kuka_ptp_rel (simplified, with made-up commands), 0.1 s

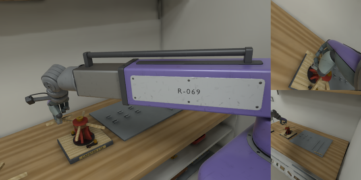R joints -30 88 121 -22 -60 41, 679 306 127, -3 0 -100, 100 -9 -3, 0, tips 17 38 103, 19 57 103, 7 32 71, -8 28 65, -17 31 57. Torso joints 698. Base. Camera -27 439 498, 76 -54 -37, -60 -79 -7

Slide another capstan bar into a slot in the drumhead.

PTP_REL {A1 -0.35, A2 -0.75, A3 0.2, A4 -0.34, A5 0.56, A6 0.72}
